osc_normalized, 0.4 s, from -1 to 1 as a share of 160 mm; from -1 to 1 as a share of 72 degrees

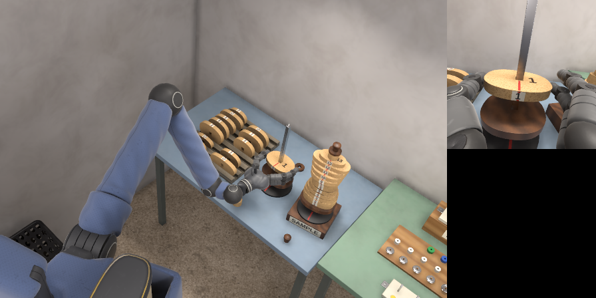R -384 -975 148, -53 -84 0, -84 53 10, 131, tips 0 -79 176, 15 81 178, -15 68 179. Base. Camera -445 397 1645, 15 -67 -73, -96 -29 7

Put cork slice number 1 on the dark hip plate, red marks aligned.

[0.004, -0.003, -0.302, 0.000, 0.000, 0.000, -0.52, 0.000, 0.000, 0.000, 0.000, 0.000, 0.000, 0.000, 0.000, 0.000, 0.000, 0.000, 0.001]
